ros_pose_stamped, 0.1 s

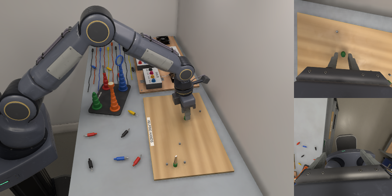R 304 54 324, 0 0 -100, 0 -100 0, 110. L 195 746 40, 4 13 -99, 97 -25 0, 32. Base. Camera 711 337 671, -70 32 -64, 44 90 -3
right_pose: {position: {x: 0.3040, y: 0.0544, z: 0.3240}, orientation: {x: 1.000, y: 0.000, z: -0.001, w: 0.001}}
right_gripper: {position: 0.1100}
left_pose: {position: {x: 0.1947, y: 0.7462, z: 0.0403}, orientation: {x: -0.788, y: -0.612, z: -0.055, w: 0.042}}
left_gripper: {position: 0.0323}
base: {forward: 0.0000, left: 0.0000, turn_left: 0.000}

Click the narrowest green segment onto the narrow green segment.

right_pose: {position: {x: 0.3040, y: 0.0543, z: 0.3239}, orientation: {x: 1.000, y: 0.000, z: -0.001, w: 0.000}}
left_pose: {position: {x: 0.1952, y: 0.7461, z: 0.0368}, orientation: {x: -0.788, y: -0.612, z: -0.055, w: 0.042}}
